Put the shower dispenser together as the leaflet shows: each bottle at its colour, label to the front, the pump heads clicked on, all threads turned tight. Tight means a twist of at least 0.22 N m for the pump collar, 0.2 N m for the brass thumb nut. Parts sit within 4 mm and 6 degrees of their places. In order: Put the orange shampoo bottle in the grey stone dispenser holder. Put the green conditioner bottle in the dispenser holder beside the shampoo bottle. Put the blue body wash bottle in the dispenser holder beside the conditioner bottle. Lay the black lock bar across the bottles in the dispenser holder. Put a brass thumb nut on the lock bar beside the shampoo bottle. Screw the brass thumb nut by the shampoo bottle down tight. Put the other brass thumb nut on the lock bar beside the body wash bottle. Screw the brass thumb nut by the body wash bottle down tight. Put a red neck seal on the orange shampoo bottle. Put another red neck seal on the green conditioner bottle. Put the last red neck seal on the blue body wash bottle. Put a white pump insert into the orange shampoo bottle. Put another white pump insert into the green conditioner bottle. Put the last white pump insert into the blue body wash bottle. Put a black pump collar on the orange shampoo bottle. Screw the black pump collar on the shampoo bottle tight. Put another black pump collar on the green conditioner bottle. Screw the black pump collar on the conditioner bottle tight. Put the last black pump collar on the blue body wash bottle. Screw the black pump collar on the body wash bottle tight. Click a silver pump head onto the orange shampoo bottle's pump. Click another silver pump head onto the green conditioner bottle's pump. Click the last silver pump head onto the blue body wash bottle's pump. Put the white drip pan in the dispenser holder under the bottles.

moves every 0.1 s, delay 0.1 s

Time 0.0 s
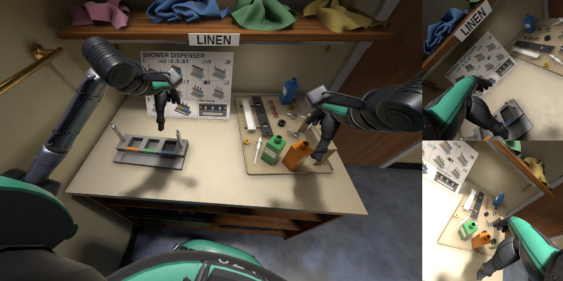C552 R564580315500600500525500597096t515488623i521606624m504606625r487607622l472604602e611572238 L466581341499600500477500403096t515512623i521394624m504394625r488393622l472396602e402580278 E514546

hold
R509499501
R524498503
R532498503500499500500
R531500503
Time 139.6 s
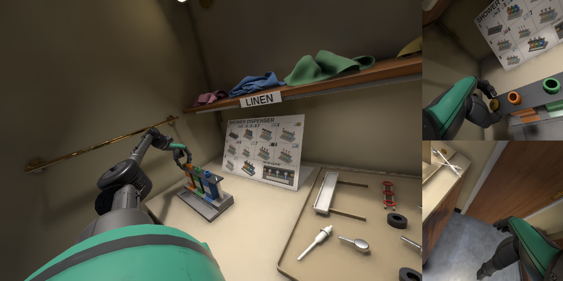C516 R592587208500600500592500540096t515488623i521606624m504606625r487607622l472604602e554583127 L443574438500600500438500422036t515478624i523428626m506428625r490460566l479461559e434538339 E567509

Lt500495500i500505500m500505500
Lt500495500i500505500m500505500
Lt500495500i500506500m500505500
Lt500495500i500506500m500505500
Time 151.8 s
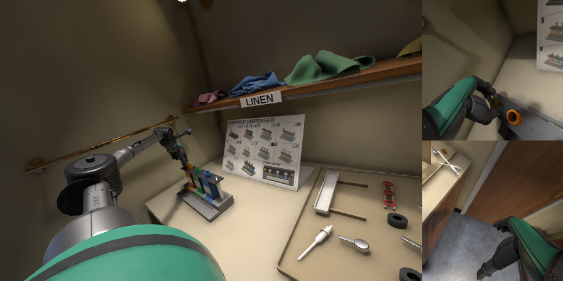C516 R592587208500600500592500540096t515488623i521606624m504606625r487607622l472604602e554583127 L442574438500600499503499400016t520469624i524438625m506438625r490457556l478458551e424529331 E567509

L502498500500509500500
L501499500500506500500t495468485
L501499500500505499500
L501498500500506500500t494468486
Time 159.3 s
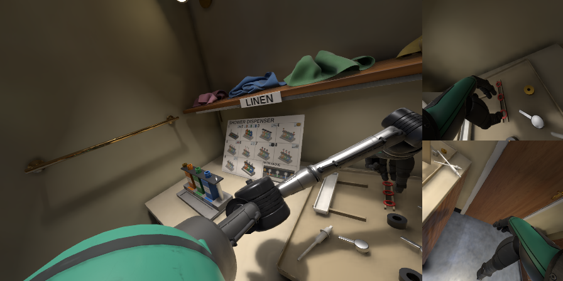C516 R592587208500600500592500540096t515488623i521606624m504606625r487607622l472604602e554583127 L610594346499600500452499412039t515480624i524426625m506426625r490459566l478461559e516564324 E567509

L543512477
L531510484
L516506492
L506503497
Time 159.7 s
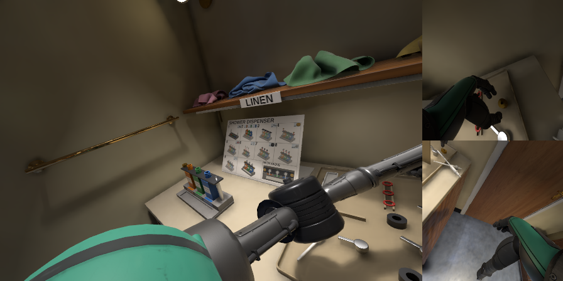C516 R592587208500600500592500540096t515488623i521606624m504606625r487607622l472604602e554583127 L624598339499600500452500412039t515480624i524426625m506426625r490459566l478461559e527560311 E567509

hold
hold
hold
hold
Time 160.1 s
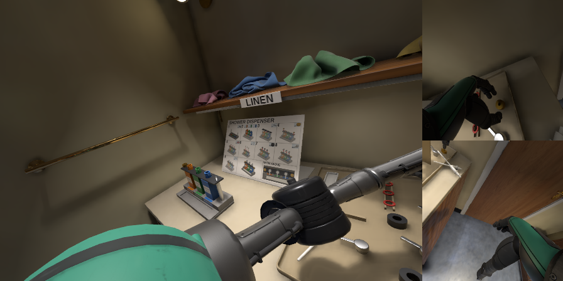C516 R592587208500600500592500540096t515488623i521606624m504606625r487607622l472604602e554583127 L624598339500600500452500412039t515480624i524426625m506426625r490459566l478461559e527560311 E567509

L500509503
L501517504
L501521504
L501517502
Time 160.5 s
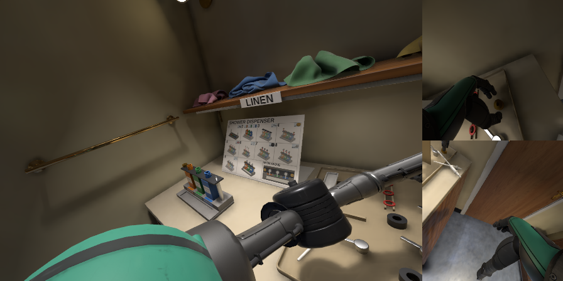C516 R592587208500600500592500540096t515488623i521606624m504606625r487607622l472604602e554583127 L625604340500600500452500412039t515480624i524426625m506426625r490459566l478461559e527562310 E567509

L500510501
hold
hold
Lt500497500i500502500m500503500
Lt500491500i500508500m500508500
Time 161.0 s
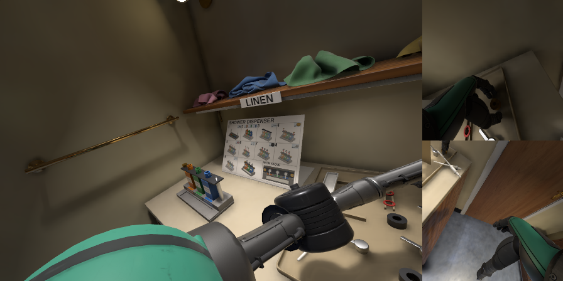C516 R592587208500600500592500540096t515488623i521606624m504606625r487607622l472604602e554583127 L625606340500600500452500412038t515480624i524427625m506427625r490459566l478461559e527562310 E567509

L500500500t500488500i500512500m500512500
Lt500498500i500501500m500501500
Lt500495499i499501499m500502499r500500499l501500499
Lt501490497i499502499m500503498r500500497l501500497
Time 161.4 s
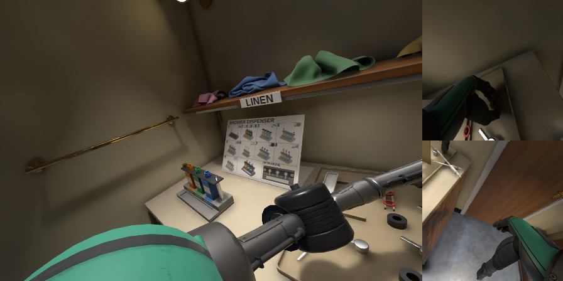C516 R592587208500600500592500540096t515488623i521606624m504606625r487607622l472604602e554583127 L625606340500600500452500412024t515473624i524433625m506433625r490459566l479461559e527562310 E567509

Lt501485496i499508498m500508497
Lt501488497m500507498r500500497l501500497
Lr500500497l501500498
Lt500491498i500504499m500505498l500500498
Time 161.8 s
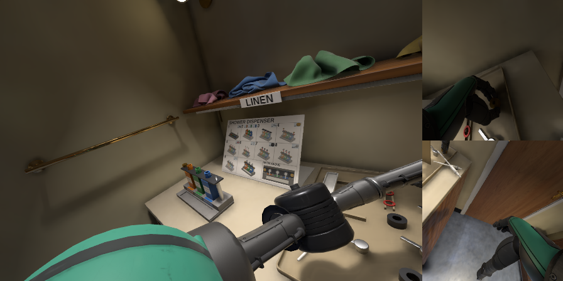C516 R592587208500600500592500540096t515488623i521606624m504606625r487607622l472604602e554583127 L625606340500600500452500412019t516469624i523435625m506435625r490460562l479461555e527562310 E567509

Lt500493499i500503500m500504499r500500497l500500498
Lt500493498l500500498
L500494500r500499497l500499498
L500485500t500491498i499505499m500506498
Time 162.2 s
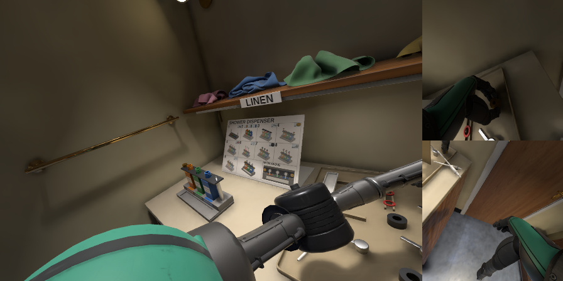C516 R592587208500600500592500540096t515488623i521606624m504606625r487607622l472604602e554583127 L625605340500600500452500412020t515470624i524435625m506435625r490459559l479461553e527562310 E567509

L496479501500499500500
L489481504r499499498l500499499
L477486509500497500500e481506525
L463488514500495500500e470511534
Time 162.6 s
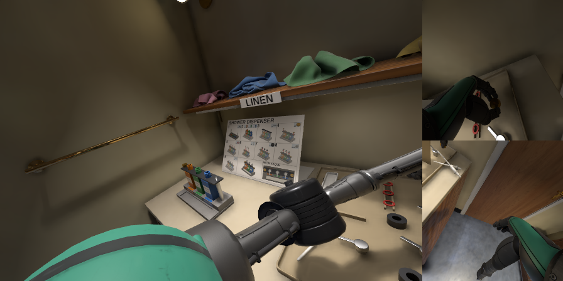C516 R592587208500600500592500540096t515488623i521606624m504606625r487607622l472604602e554583127 L619598342500600501454501411019t515470624i524436625m506435625r490458556l478459551e524562315 E567509

L450488519500493500500t501488497m500506498r500499499l500499499e462513538
L442486522499491500500t501487496i499506498m500507498e457512536
L439486523499489501500t501486496e456509533
L438486522499488501500r500499500e456505529
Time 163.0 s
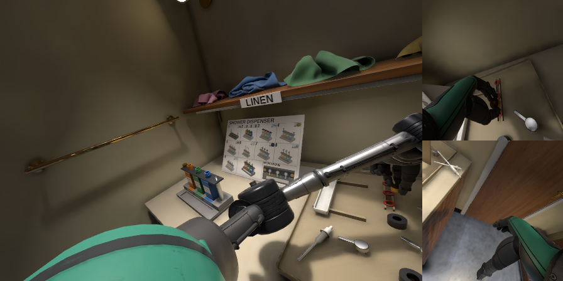C516 R592587208500600500592500540096t515488623i521606624m504606625r487607622l472604602e554583127 L599593350501600500464501407019t515469624i524436625m506435625r490457556l478458551e507567330 E567509

L438486522500488501500t501487496
L438485523500487501500m499508497
L438486523499486502500
L438487523499485501500
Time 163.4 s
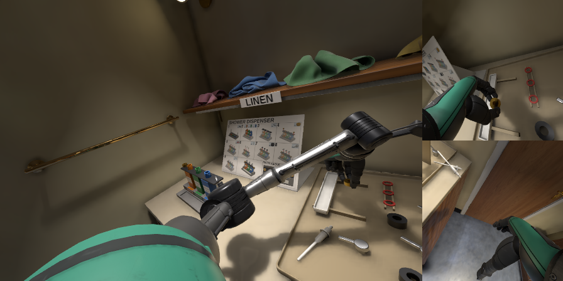C516 R592587208500600500592500540096t515488623i521606624m504606625r487607622l472604602e554583127 L572587360501600500484501401018t515469624i524436625m506436625r490457556l478458551e489568339 E567509

L438487523499484501500
L438487523499484501500e453486512
L438486523499484501500
L438486523500484501500
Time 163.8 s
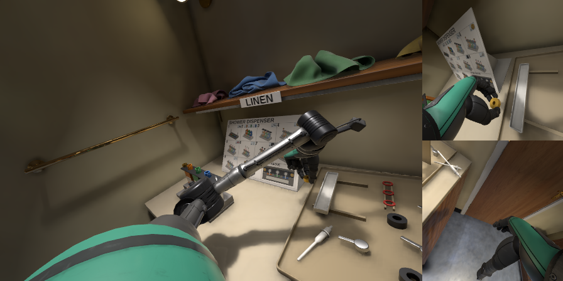C516 R592587208500600500592500540096t515488623i521606624m504606625r487607622l472604602e554583127 L550582368501600500503500400018t515469624i524436625m505436625r490457556l478458551e470563344 E567509

L438487523500483501500
L439487524499483501500
L439486524499484501500
L439485524499484501500
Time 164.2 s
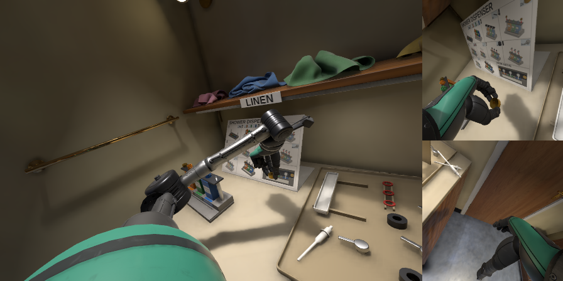C516 R592587208500600500592500540096t515488623i521606624m504606625r487607622l472604602e554583127 L525577377500600500526500403018t515469624i524436625m505436625r490457556l478458551e449550344 E567509

L440485524500484501500e453437481
L440485525500484500500e460447476
L441485526500485500500
L441485528499485500500
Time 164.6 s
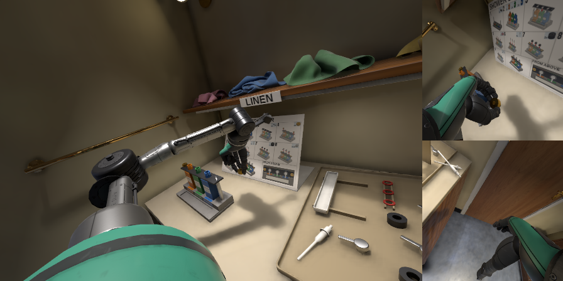C516 R592587208500600500592500540096t515488623i521606624m504606625r487607622l472604602e554583127 L501571388501600500546500411018t515469624i524436625m505436625r490457556l478458551e432527335 E567509

L442485529499486500500
L444485532500487500500
L450485533500489501500
L459485534500490501500
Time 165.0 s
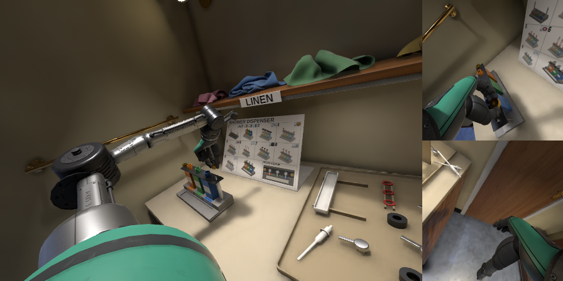C516 R592587208500600500592500540096t515488623i521606624m504606625r487607622l472604602e554583127 L478565400501600500561499421018t515469624i524436625m505436625r490457556l478458551e425520329 E567509

L472487528500492501500
L486489516501495501500
L501493498501496501500
L514497480501496500500
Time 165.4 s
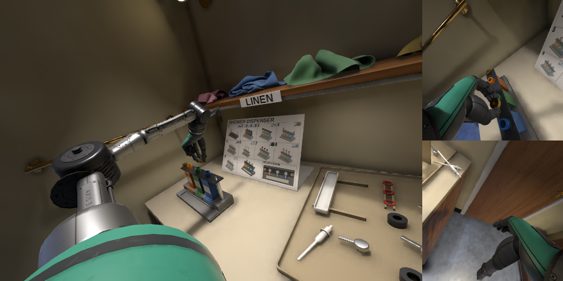C516 R592587208500600500592500540096t515488623i521606624m504606625r487607622l472604602e554583127 L471561407500600500568500427018t515469624i524436625m505436625r490457556l478458551e426520329 E567509

L521505466500495500500
L522514457500496500500
L518519458500497501500
L511518466
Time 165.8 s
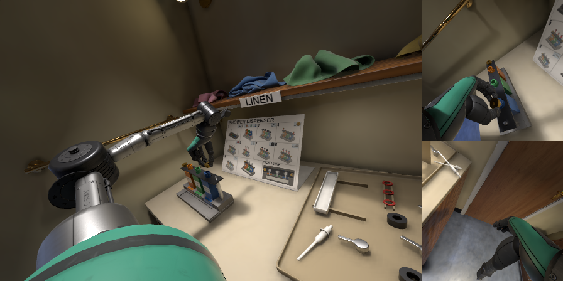C516 R592587208500600500592500540096t515488623i521606624m504606625r487607622l472604602e554583127 L479565392500600501572500431018t515469624i524436625m505436625r490457556l478458551e425520328 E567509

L505512479499499500500
hold
hold
hold
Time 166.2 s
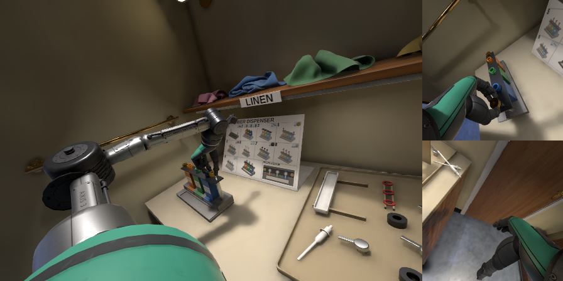C516 R592587208500600500592500540096t515488623i521606624m504606625r487607622l472604602e554583127 L481569387500600500573500431018t515469624i524436625m505436625r490457556l478458551e424519327 E567509

hold
L501500500
L503501500
L505502501
L505503502
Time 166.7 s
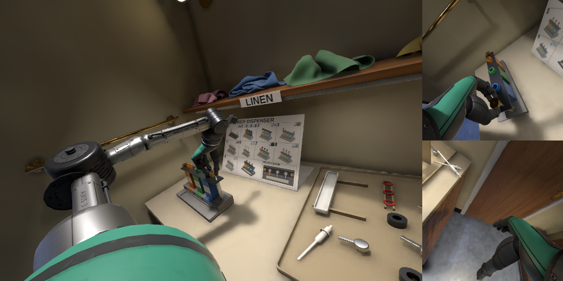C516 R592587208500600500592500540096t515488623i521606624m504606625r487607622l472604602e554583127 L482569387500600500573500431018t515469624i524436625m505436625r490457556l478458551e425520328 E567509

L502504501
L500505500
L500505499
L500506500
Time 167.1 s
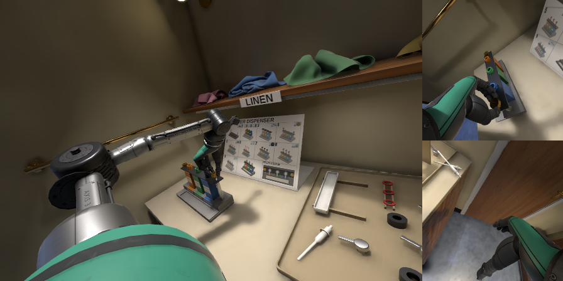C516 R592587208500600500592500540096t515488623i521606624m504606625r487607622l472604602e554583127 L482571387500600500573500431018t515469624i524436625m505436625r490457556l478458551e425520329 E567509

L500506500
L500506500
Lt499492498i499505499m501505498
L500499500t499490497m501506498
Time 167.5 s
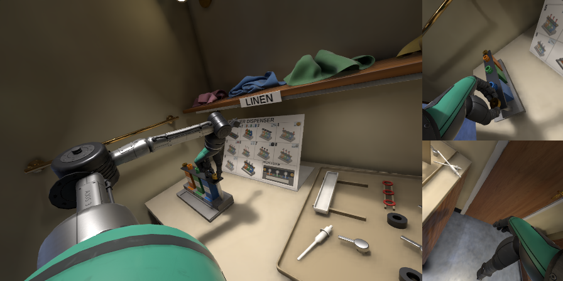C516 R592587208500600500592500540096t515488623i521606624m504606625r487607622l472604602e554583127 L482573387500600500573500431018t516469624i524436625m506436625r490457556l478458551e426521329 E567509

L500499500i499506499
hold
hold
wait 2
L500500499500522500500
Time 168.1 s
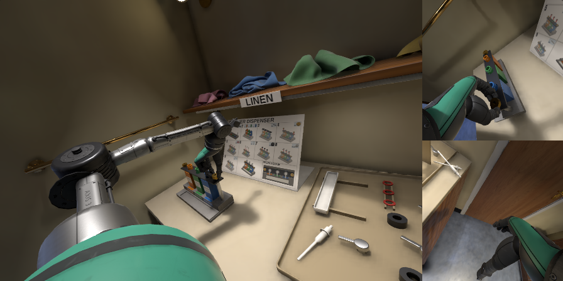C516 R592587208500600500592500540096t515488623i521606624m504606625r487607622l472604602e554583127 L482572387500600500573500431019t515470624i524436625m506436625r490457556l478458551e426521329 E567509

L501500499500543499500
L500499498501554499500t501488497
L500499499501555499500t501487496i499506498m500507497
L501499499500556500500
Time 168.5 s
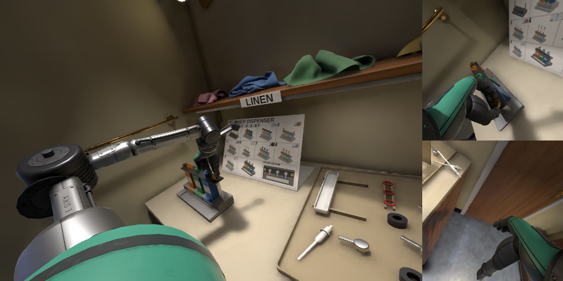C516 R592587208500600500592500540096t515488623i521606624m504606625r487607622l472604602e554583127 L482573387500600500515500401019t515469624i524436625m506435625r490457556l478458551e414517316 E567509

L501499499500556499500
L501499499501554499500t501487496i499507498m500508497
L501498500501552498500t501485496i498508498m500510497e487530496
L501498500501552499500t502485496
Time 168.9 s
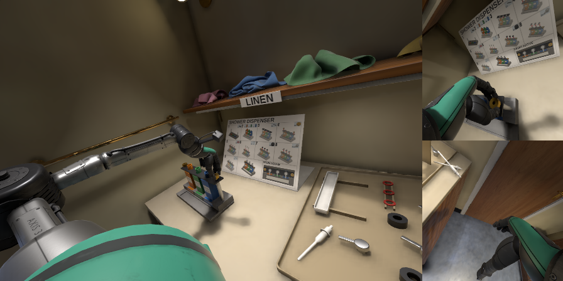C516 R592587208500600500592500540096t515488623i521606624m504606625r487607622l472604602e554583127 L482573387499600500451499413018t514469624i524436625m506435625r490457556l478458551e406524310 E567509

L501498500501552499500
L501497499501553499500t502486496i499506498m500507497
L501497499501555499500t501487496i500505498
L501497499501556500500t501488497i500504499m500506498
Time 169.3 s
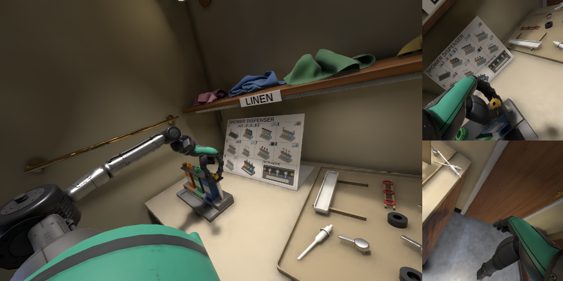C516 R592586208500600500592500540096t515488623i521606624m504606625r487607622l472604602e554583127 L482573387500600500406500467019t515471624i523437625m507436625r490457556l478458551e409536318 E567509

L501497500501556500500t501489497m500505498
L501498500500556500500
L501498500500555500500t499490497i499503499m499504498
L501499499500542500500t499495499i500501499m500502499
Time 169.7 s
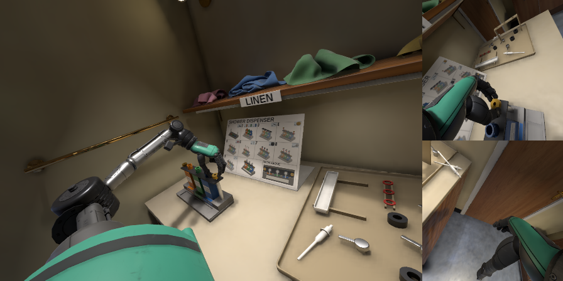C516 R592586208500600500592500540096t515488623i521606624m504606625r487607622l472604602e554583127 L482573387501600500409501543019t517471625i523437625m507437625r490457556l478458551e424540332 E567509

L501500499500524501500t499500500i500499500m500499500
L500500499500493502500t498500500m500498501
L500500500500464502500t498501499i500498500m500497500e471498479
L499500499500446501500t498501499i500497500m500497500
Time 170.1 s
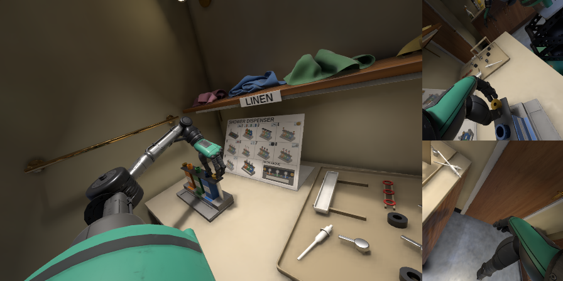C516 R592587208500600500592500540096t515488623i521606624m504606625r487607622l472604602e554583127 L482573387500600500413500549023t517474625i523436625m507435625r490457556l478458551e423540332 E567509

L499500499499440500500t500503500i500496500m500496500
L499500499499439500500t500504500i500494500m500494500r500502503l500502504
L499500499499439500500l500501503e470483462
L500500499500442500500t499501499r500502507l501502506
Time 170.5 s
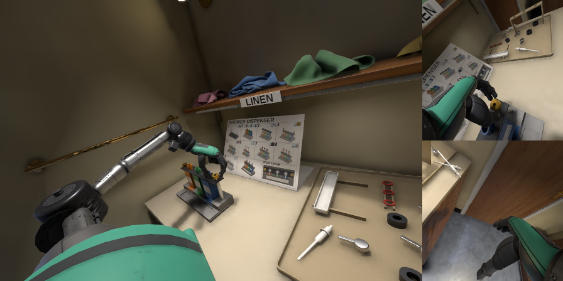C516 R592587208500600500592500540096t515488623i521606624m504606625r487607622l472604602e554583127 L482573387500600499402500479032t516478625i523431625m507430625r490458558l478459553e409536317 E567509

L500500500500446500500r500500504l501500503
L500501500500449500500t499499500r500500503l500500503
L500501500500450501500r500500502l500500502e506465490
L500501499500449501500r500500502e509481502
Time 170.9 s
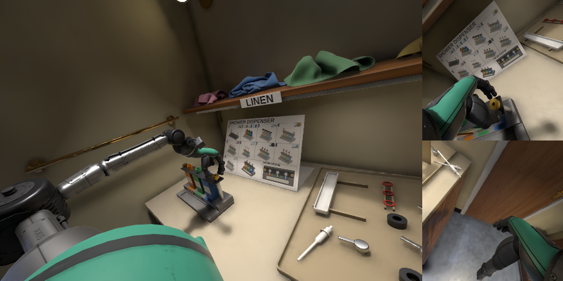C516 R592587208500600500592500540096t515488623i521606624m504606625r487607622l472604602e554583127 L483573387501600499442499418034t515478624i523429625m507429625r490459563l478460557e407522310 E567509

L500500500500446501500r500500502e514491515
L500499501501443501500r500500502l501500501
L499500501500440501500
L499500501500439501500r500501501
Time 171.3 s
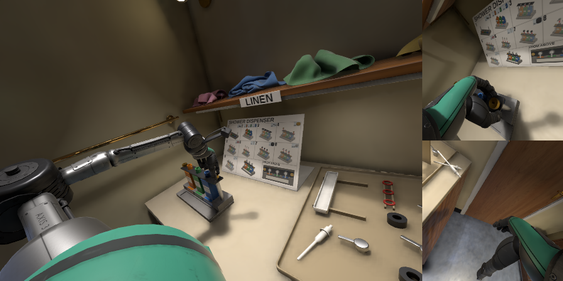C516 R592587208500600500592500540096t515488623i521606624m504606625r487607622l472604602e554583127 L482573387501600500525499403034t515478624i523429625m507429625r490459566l479460559e415518318 E567509

L500500501499440501500l500501501e540506541
L499501500499440502500e544503537
L498501500498440502500e545495529
L498501499498441501500e545488521
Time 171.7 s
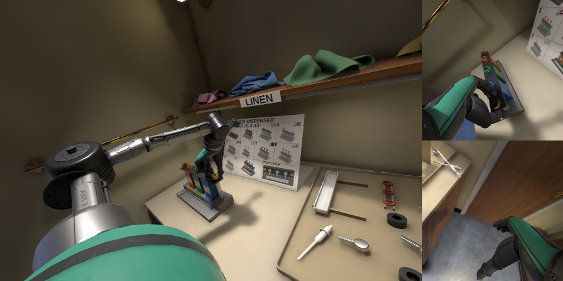C516 R592587208500600500592500540096t515488623i521606624m504606625r487607622l472604602e554583127 L482573387501600501583500444034t515478624i523429625m507429625r490460566l479461560e431518332 E567509

L499501499498442501500e545482514
L499501499498441501500t500498500m500501500e547476507
L500500500498440501500t500495500i500504500m500504500e550475503
L501499500499442501500t500495500e548479500
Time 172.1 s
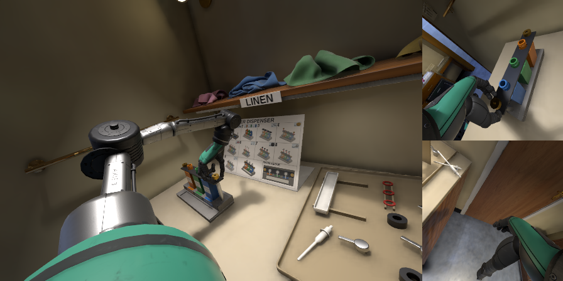C516 R592587208500600500592500540096t515488623i521606624m504606625r487607622l472604602e554583127 L482573387500600499594500534031t515476624i523430625m507430625r490460566l479461560e450510336 E567509

L502500501500461500500t500495500m500505500e534486498
L500501501t500501500i500503500m500505500
L499501500500499499500t500501500i500503500m500505500e504495498
Li500503500e501496498
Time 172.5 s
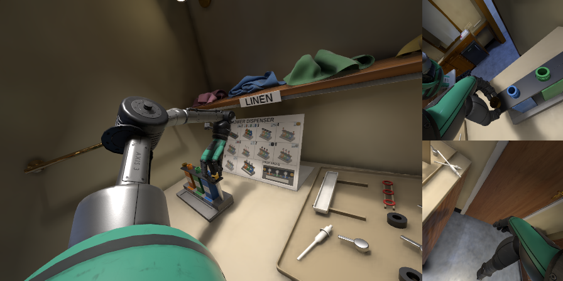C516 R592587208500600500592500540096t515488623i521606624m504606625r487607622l472604602e554583127 L482573387500600500577500563023t515473624i523434625m507436625r490460566l479461560e459506335 E567509

Lt500497499i500499500m499500500
Lt501491498i500502500m499503499r500500498l500499499
Lt502485496i499505498m500505497r500500497l501500497
Lt501493499i500502500m500502499r500500497l501499497
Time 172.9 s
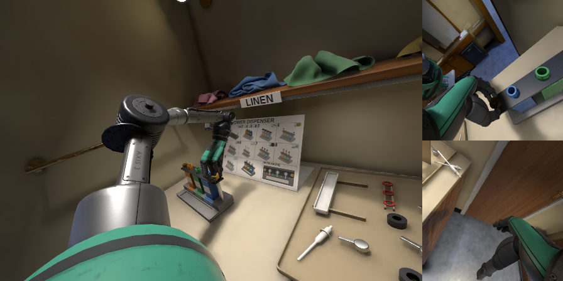C516 R592587208500600500592500540096t515488623i521606624m504606625r487607622l472604602e554583127 L483574387500600500578500562020t515472624i523435625m506437625r490460565l478461559e459505335 E567509

Lt501493498i500503499m500503499r500500497
Lt501491498r500500497l501500497
Lt501490498i499504499m500504499r500500497l500500498
Lt501489497i499505499m500505498r500500497l500500498
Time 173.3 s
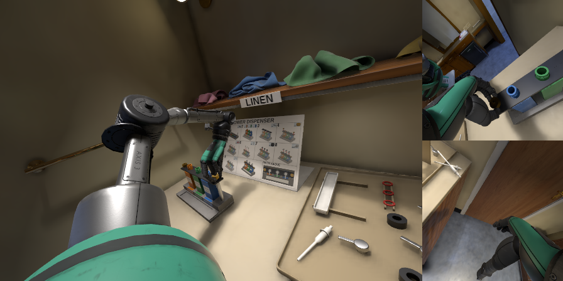C516 R592587208500600500592500540096t515488623i521606624m504606625r487607622l472604602e554583127 L483574387500600500578500562019t515471624i524435625m506438625r490460561l479461555e459505335 E567509

Lr500499497l500500498
Lt502488497l500499498
L499499500500501500500r500499498l500499498
L499499500500518500500i499505498m500505498e504487491
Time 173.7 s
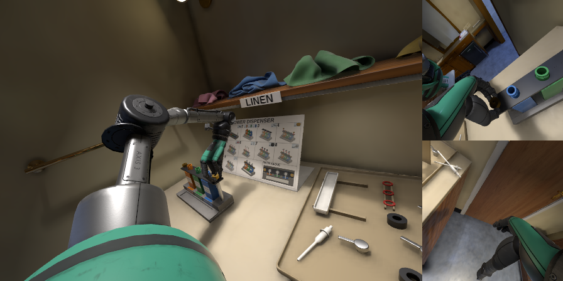C516 R592587208500600500592500540096t515488623i521606624m504606625r487607622l472604602e554583127 L483574387500600500578500562019t514471624i523436625m506438625r490459558l479460553e459505335 E567509

L499500500501540499500t502486496i499506498m500506498r500499499l500499499
L499499499501555500500t502485496i499507498l500499499
L499499500501559500500m500507498r499499499
L499499500501559500500t501484495i499508498r499499499e462490481
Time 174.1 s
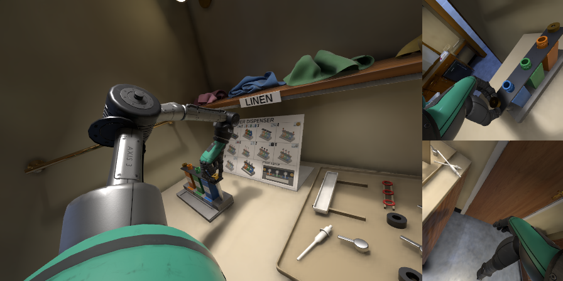C516 R592587208500600500592500540096t515488623i521606624m504606625r487607622l472604602e554583127 L482574387500600500599500511018t516470624i523435625m506439625r490458557l478459551e454497328 E567509

L499499500501558499500e450501483
L500499501501558499500r500499499
L501499501501558500500t500485496
L502499501501559500500
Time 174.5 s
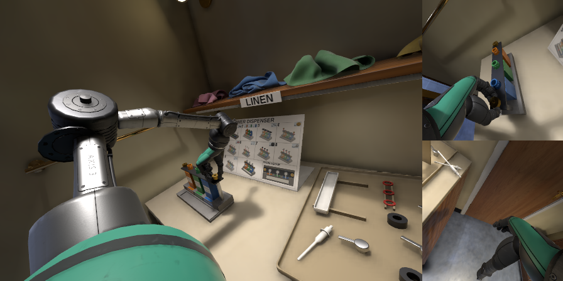C516 R592587208500600500592500540096t515488623i521606624m504606625r487607622l472604602e554583127 L482574387500600500568500427018t516470624i523435625m506439625r490457556l478458551e435498320 E567509

L502499500501558499500
L502498500501557499500t500487496i500507498m500506497
L503498500501555499500t501488496
L503498500501552499500t501489497e464533486
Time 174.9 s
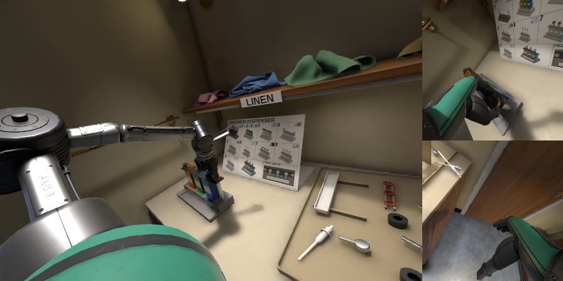C516 R592587208500600500592500540096t515488623i521606624m504606625r487607622l472604602e555583127 L482574387499600500495500400018t514470624i524435625m506437625r490457556l478458551e419503309 E567509

L503497499500549499500t502489497e465547496
L503497499500548499500t503487496
L503497499500549499500
L503496498500549499500
